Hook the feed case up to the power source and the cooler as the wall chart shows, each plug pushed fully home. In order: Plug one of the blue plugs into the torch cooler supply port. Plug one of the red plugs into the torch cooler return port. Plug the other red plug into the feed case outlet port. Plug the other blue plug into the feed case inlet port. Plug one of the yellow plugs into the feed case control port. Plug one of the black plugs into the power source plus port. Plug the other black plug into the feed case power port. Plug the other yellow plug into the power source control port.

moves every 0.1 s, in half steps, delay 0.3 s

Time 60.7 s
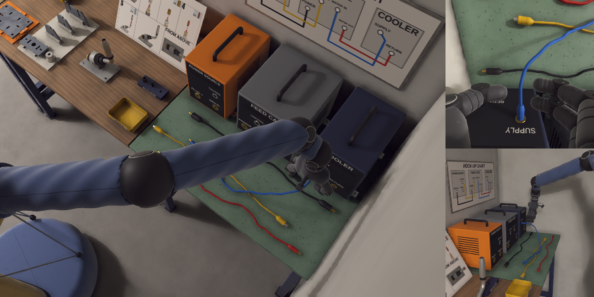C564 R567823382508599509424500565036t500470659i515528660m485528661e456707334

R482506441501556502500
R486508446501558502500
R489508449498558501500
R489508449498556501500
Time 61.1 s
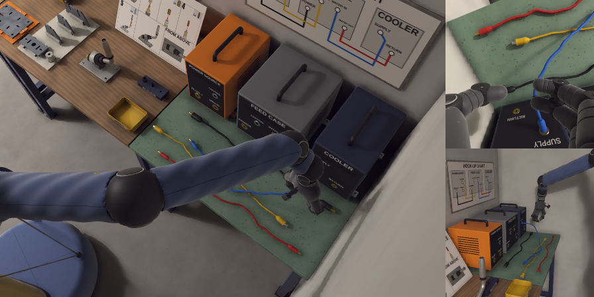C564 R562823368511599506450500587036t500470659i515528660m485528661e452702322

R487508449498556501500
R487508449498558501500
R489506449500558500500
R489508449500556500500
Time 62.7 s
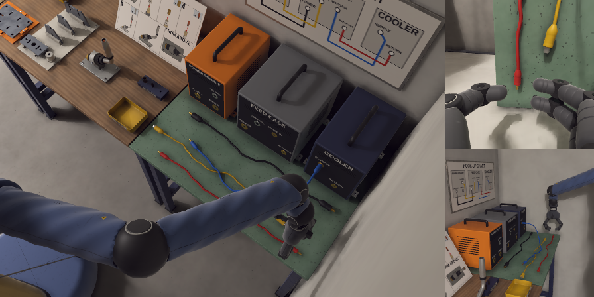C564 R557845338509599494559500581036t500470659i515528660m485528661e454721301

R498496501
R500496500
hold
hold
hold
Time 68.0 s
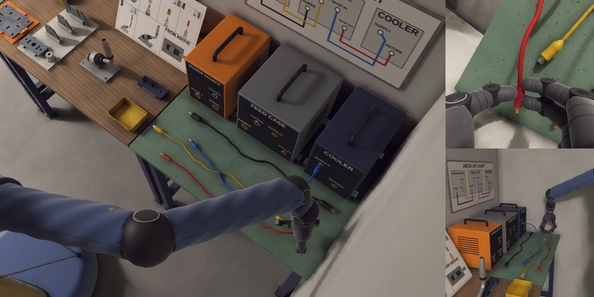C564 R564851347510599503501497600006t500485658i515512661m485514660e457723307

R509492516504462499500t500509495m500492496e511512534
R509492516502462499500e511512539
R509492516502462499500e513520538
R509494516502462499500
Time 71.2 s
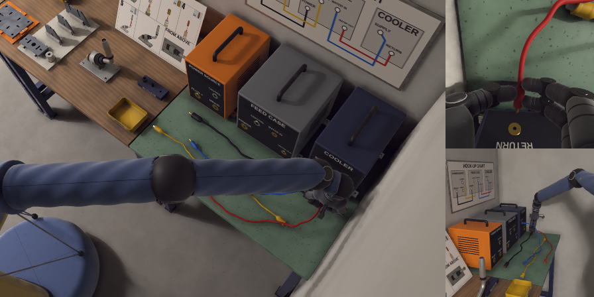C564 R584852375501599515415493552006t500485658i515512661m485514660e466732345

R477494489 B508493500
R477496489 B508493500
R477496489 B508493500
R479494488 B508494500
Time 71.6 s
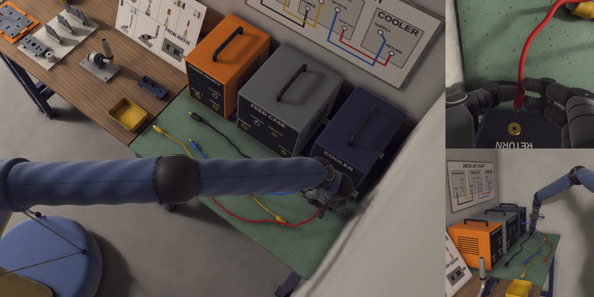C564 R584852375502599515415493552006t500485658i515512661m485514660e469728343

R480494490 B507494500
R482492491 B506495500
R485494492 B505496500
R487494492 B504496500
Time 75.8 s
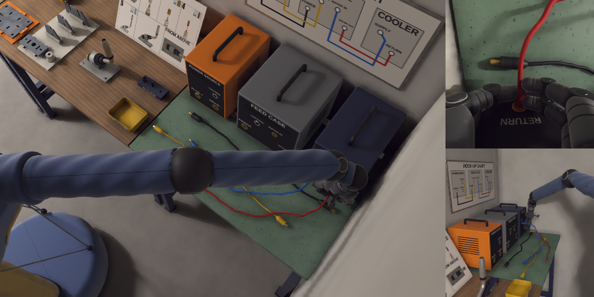C564 R592851385496598519417486554005t500485658i515512661m485515661e476734352

hold
hold
R496496499
hold
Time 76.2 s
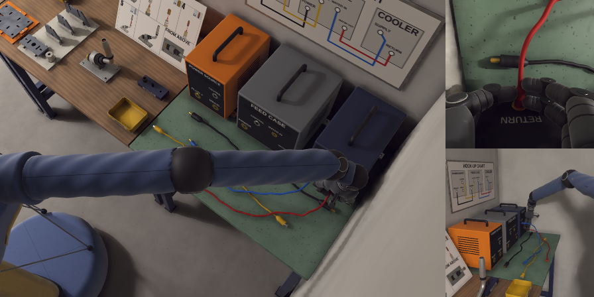C564 R592851385496598519417486554005t500485658i515512661m485515661e476734352

hold
hold
R495496497
hold
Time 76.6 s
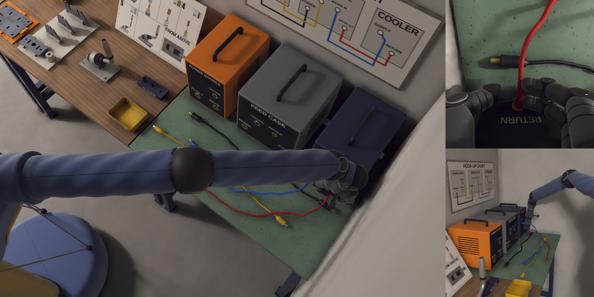C564 R592851385496598519417486554005t500485658i515512661m485515661e476734352

hold
hold
R495494497
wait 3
Rt500513492i500487493
R496496499t500509494i500491495m500491495
R496494501t500498498i500503497m500501497
R497494503t500488500i500514499m500511499
Rt500485501i500515499m500512499
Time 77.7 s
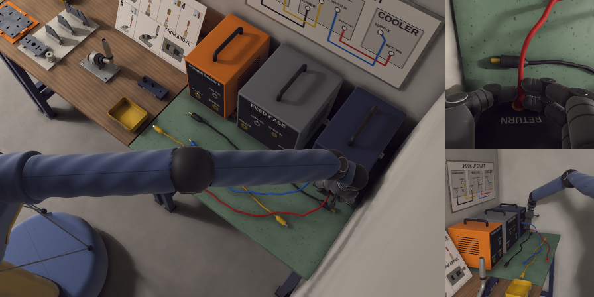C564 R592851385496598519417486554005t500486658i515512661m485515661e476733352

Rt500486501i500515500m500513500
Rt500494500i500507500m500506500
Rt500498500
hold
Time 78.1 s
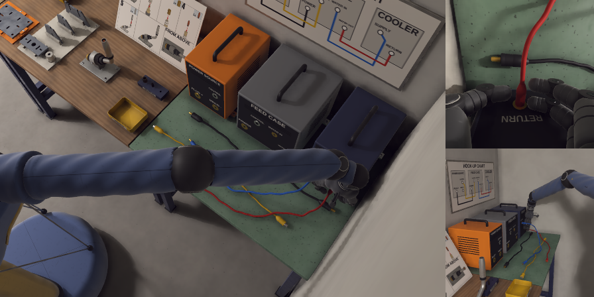C564 R592851386496598519417486554028t500474659i515524660m485525660e476734352

hold
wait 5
R488488489
R480480477
R473474471
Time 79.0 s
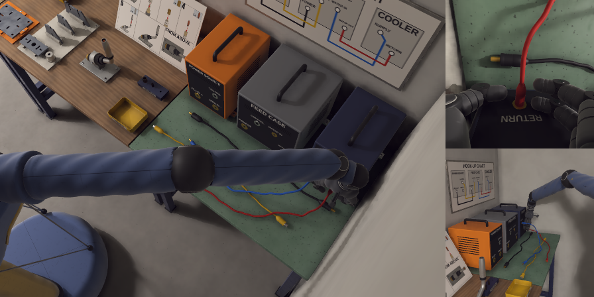C564 R592851386496598519417486554036t500470659i515529660m485529659e476734352

R470472474500498500500m500500501
R468468479500496500500
R467468482498494501500e496490482
R465466482498492501500
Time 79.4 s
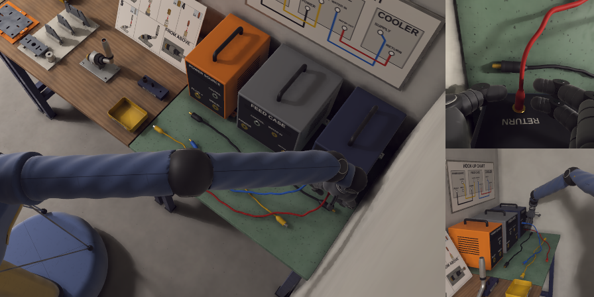C564 R590848382497598519417486554036t500470659i515529660m485528659e475729347

R460462486500488500500
R454458490500486500500m500503500
R455458492500486500500
R453458492498484501500
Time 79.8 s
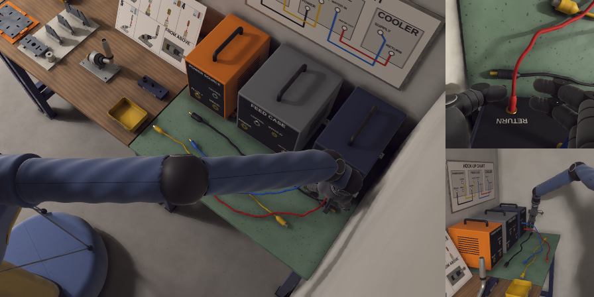C564 R584842377496598519415487551035t500470659i515529660m485526660e473721340

R437456496497478499500m500504501
R420454499499472498500
R406460504499468498500m500501500
R392474513499460498500m500499500
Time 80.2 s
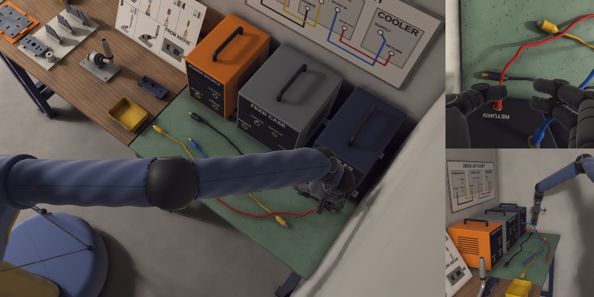C564 R575834375495598518410487542035t500470659i515529660m485527660e468709334

R383488522499456498500
R380498525499454498500
R380500525501452497500m500499500
R380500525501452497500
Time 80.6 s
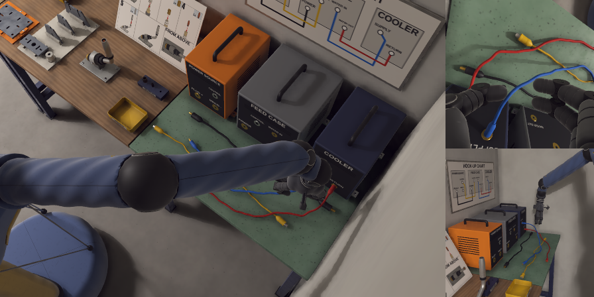C564 R555827376494598516402491519037t500470659i515529660m485530660e458691327

R380498525501452497500
R380500525499452498500
R378500526499452498500
R379500528501452497500e471462527
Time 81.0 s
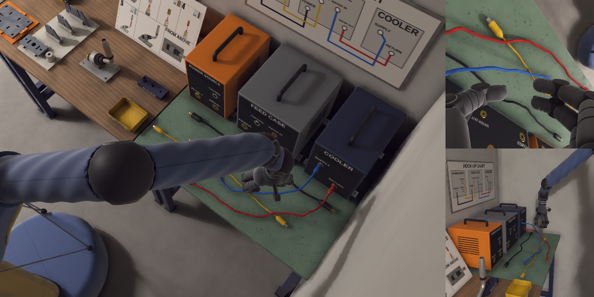C564 R529828381492599513402494484036t500470659i515529660m485528660e449677326

R380500525501452497500e473464528
R378500526501452497500e483482499
R380504527501454497500e500508462
R382512525501456497500e510520461
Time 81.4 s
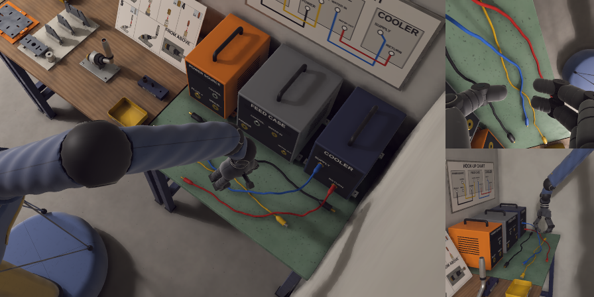C564 R503828387491599510414497449036t500470659i515529660m485528660e440665330

R401528520500464500500
R433550514500476500500
R465562508500488500500
R484556503
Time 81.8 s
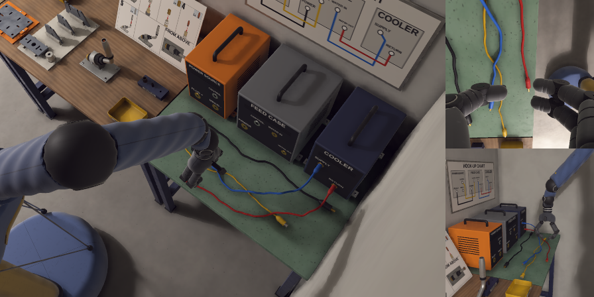C564 R477830393492599507437500423036t500470659i515529660m485528660e437663326

R495536497
hold
hold
hold
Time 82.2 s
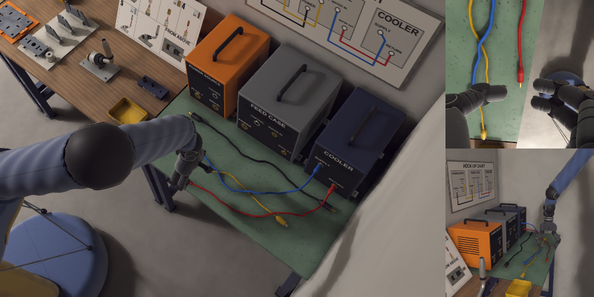C564 R467843395491599505446500416036t500470659i515529660m485528660e444669329

R498498501
hold
hold
R499498496
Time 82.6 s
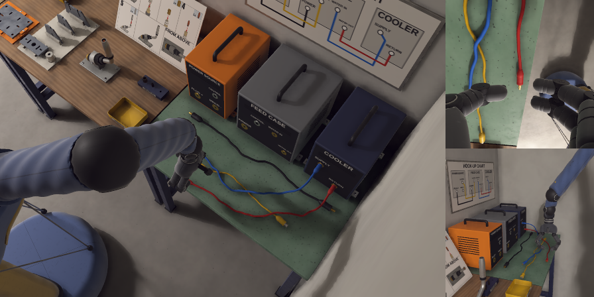C564 R467844395491599506446500416036t500470659i515529660m485528660e445671329

hold
R497498499
hold
hold
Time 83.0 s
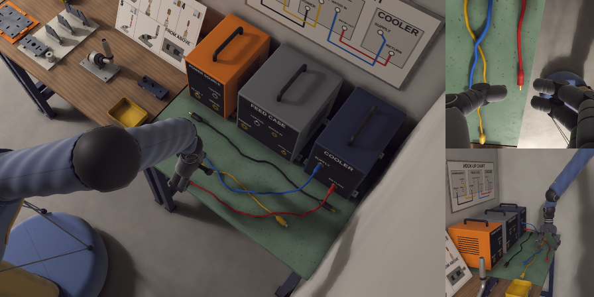C564 R467845395491599506446500416036t500470659i515529660m485528660e445671329

R497522499500496500500t500503500i500497500m500496500
R496548499500492500500t500505500i500495500m500495500
R496552499500494500500
R496540499499496498500t500502499i500498500m500498499e528536516
R495534497t500501500i500499500m500499500e523530513
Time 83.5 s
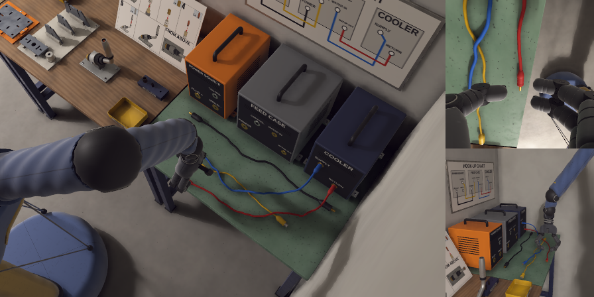C564 R467847395491599506447500415035t500470659i515528660m485528660e447673330

R495530497t500501499i500498500m500497499e523534507
R497528499t500505497i500494498m500494498e522532503
R497524499t500500501i500500501m500501500e520528504
Rt500499501i500501501m500502501e513520502
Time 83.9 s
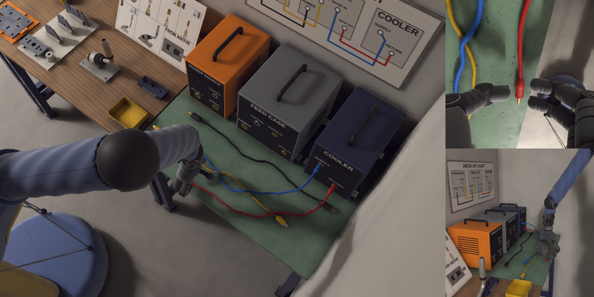C564 R467858395491599505450500413027t500475658i515524660m485524660e453680333

R498500501
Ri500502501
R497498499
Ri500502501
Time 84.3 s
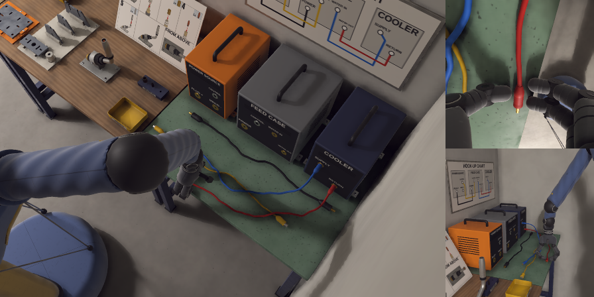C564 R467863395491599505450500413023t500476658i515522659m485522659e456685334

hold
Rt500506500i500496501m500495500
R499498498t500505500
Rt500505500i500495500m500495500
Rt500503500i500495500m500495500
Rt500503500i500495500m500495500
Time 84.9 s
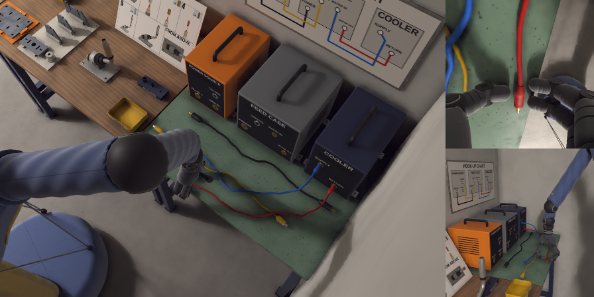C564 R467863395491600505450500413024t500476658i515522660m485522660e456685334

Rt500503500m500495500
Rt500498500i500496501m500500499
Ri500496501
Ri500495501
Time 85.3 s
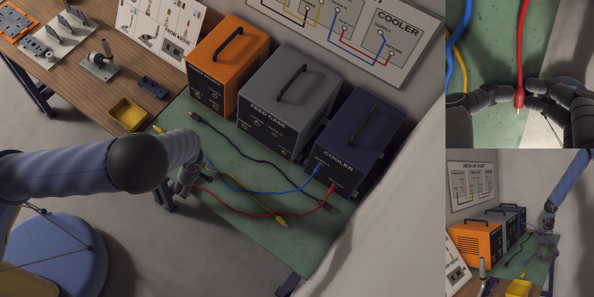C564 R467863395491600505450500413012t500481659i515516659m485516660e456685334

Ri500495500
Ri500498500m500500501
Rt500507498i500497498m500497499
Rt500512495i500494496m500493497
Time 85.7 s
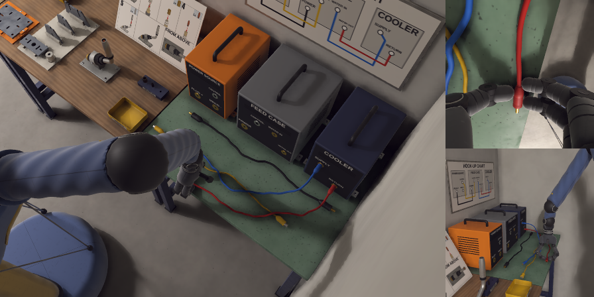C564 R467863395491600505450500413011t500480659i515511660m485516660e456685334

Rt500515492i500490494m500489495
hold
Rt500513493
Rt500511494i500491495m500492496
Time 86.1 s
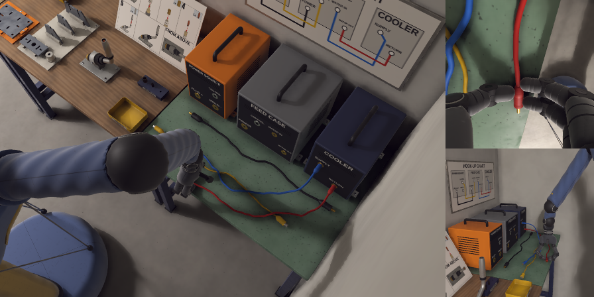C564 R467863395491600505450500413008t500482658i515510660m485515660e456685334

Rt500509496i500492496m500493497
Rt500506497i500494497m500495498
Rt500504498i500496498m500497499
R497484499t500503499i500497499m500498499
R498458501
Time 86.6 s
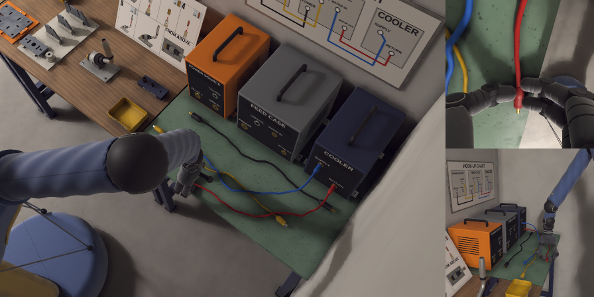C564 R467863395491600505450500413007t500483658i515510660m485514659e456685334

R504434501500506500500
R513420500501514502500i500496498
R530412501501526502500e461452477
R547402503500540500500
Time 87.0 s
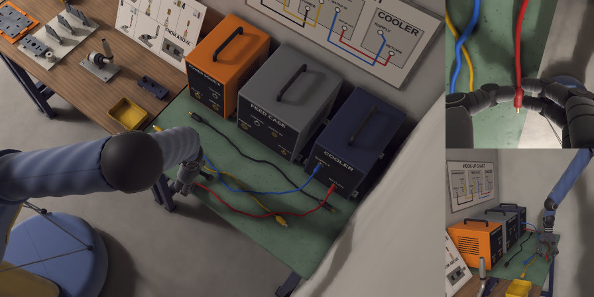C564 R467857395491600505450500414008t500482659i515511661m485514660e454682333

R556396504500548500500
R558394504500550500500
R558396504500550500500
R561398505500550500500
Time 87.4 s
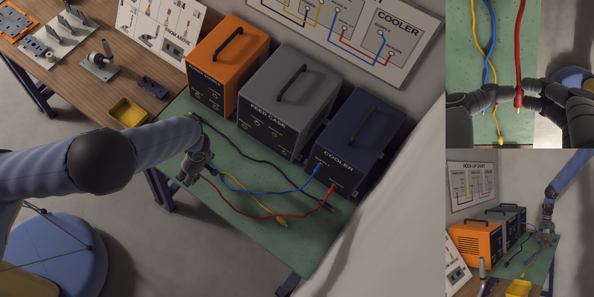C564 R475838396493599507430500428008t500482659i515511661m485514660e444670327

R561418505500550500500e492500475
R559448501498548501500e517530469
R559484499498544501500e535546478
R560516497500542500500e543548496
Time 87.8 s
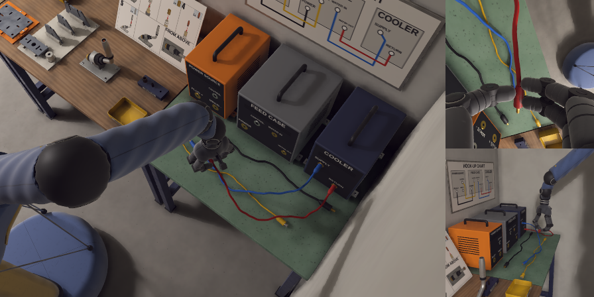C564 R489816397496599510408501460008t500482659i515511661m485514660e435662319

R559542495499540498500
R558560496499538498500
R557568494499538498500
R556570492499540498500
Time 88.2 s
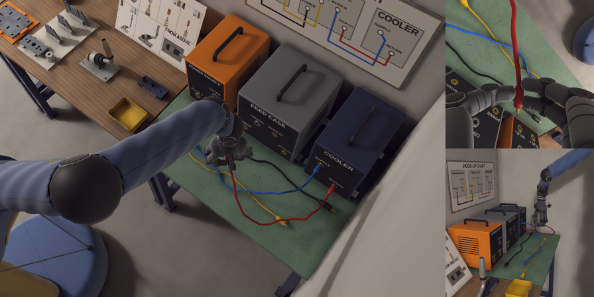C564 R503815397498599511400499493008t500482659i515511661m485514660e439669314

R559570493499540498500
R559570495501538497500
R558566498501536496500
R556560504499532496500
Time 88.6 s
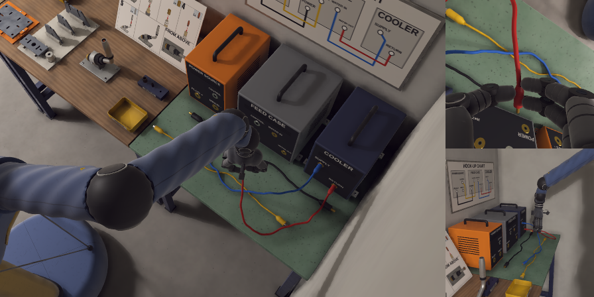C564 R516830395501599511403499523008t500482659i515511661m485514660e450682315

R549550515499526498500
R541536522499516498500
R535522528499508498500
R530514534e527546535
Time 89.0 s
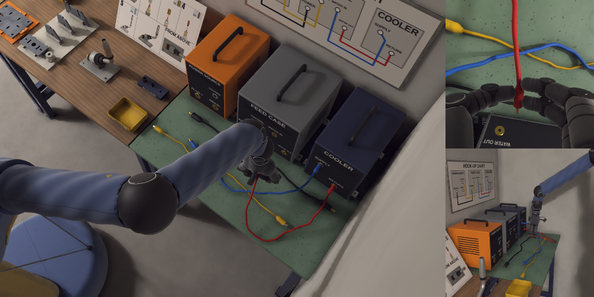C564 R530844396504599510412499547008t500482659i515511661m485514660e460698318

R524510534501502497500e523538537
R521506531e521538531
R514502523
R505498509
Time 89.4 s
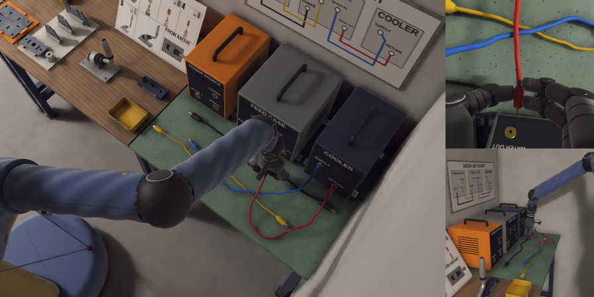C564 R538850403505599509415499552008t500482659i515511661m485514660e466708324

hold
hold
hold
hold
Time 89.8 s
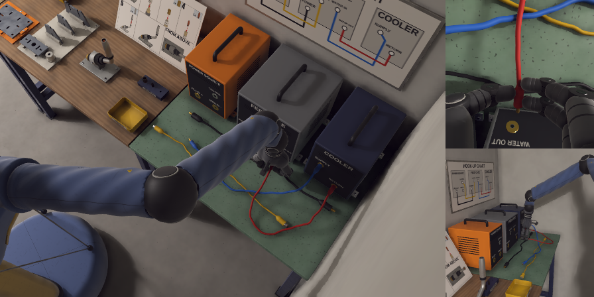C564 R541851407505599510415499552008t500482659i515511661m485514660e468712328

hold
R496494499
hold
hold
hold
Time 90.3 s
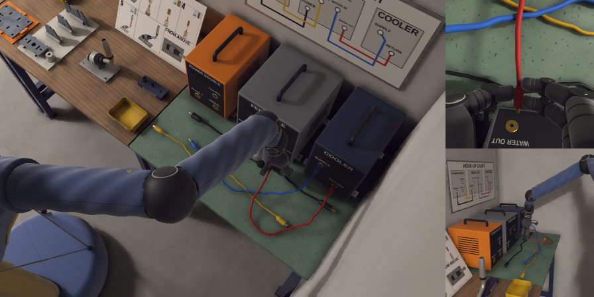C564 R541851407506599510415500552008t500482659i515511661m485514660e468712327

hold
R501494502498502501500
R503494503
R504496505498504501500
R504496505
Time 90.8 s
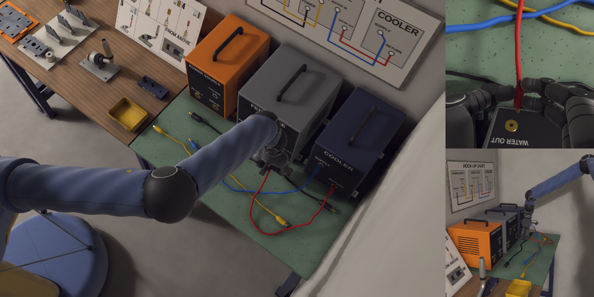C564 R541851407506599510415500552008t500482659i515511661m485514660e468712327

R504492505500504500500
R503494503498506501500
R504494505
R504494505497504499500
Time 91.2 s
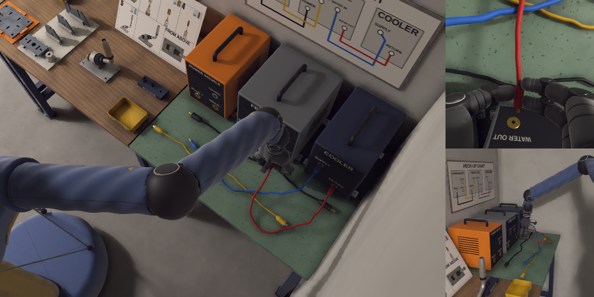C564 R542850409505600508416500555008t500482659i515511661m485514660e469713330

R504494505
R504494505500504500500
R504494505
R504496505
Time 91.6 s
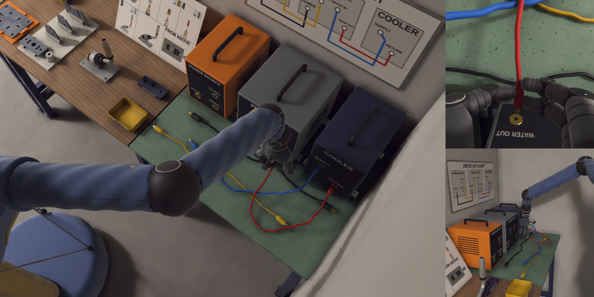C564 R544850410505600507418501558008t500482659i515511661m485514660e470714332

R504496505
R503494508
R503496508
R501500504
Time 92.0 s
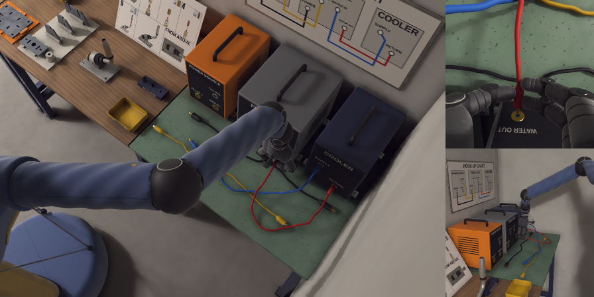C564 R545850412505600507419500559008t500482659i515511661m485514660e470715333

R501500504
R501498504
R502498506
R504496505
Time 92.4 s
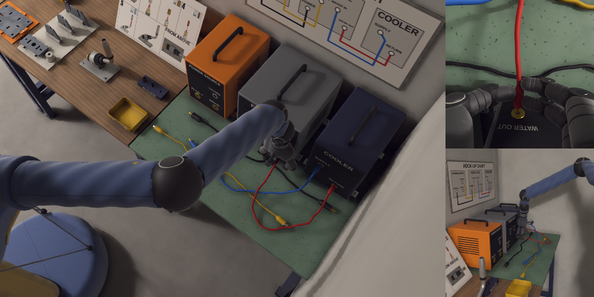C564 R546850413505600507419500559008t500482659i515511661m485514660e471716335

hold
hold
hold
R501494504
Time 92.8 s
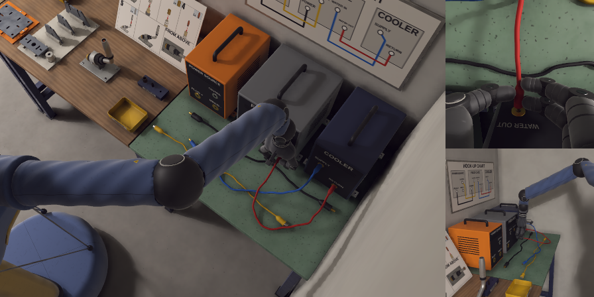C564 R547850415505600507419500559008t500482659i515511661m485515659e471717337

R503494508
R505496509
R505496509
R505494509
R505496509
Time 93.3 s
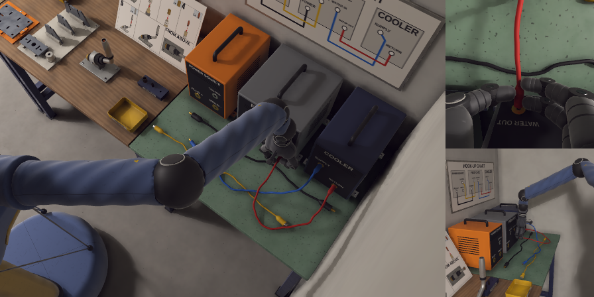C564 R548850415505600507419500559008t500482659i515511661m485515659e471717338

R504496507
R504496505t500504498i500494497m500497499
R500496500
R497496497t500505498i500493497m500496499
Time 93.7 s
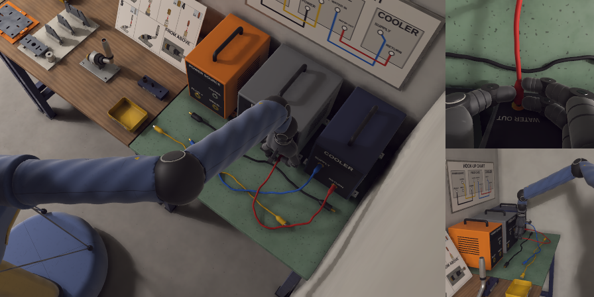C564 R549850417505600507419500559008t500483658i515512661m485514659e472717340

R497498497
Rt500506497i500492496m500495498
hold
Rt500507497i500491496
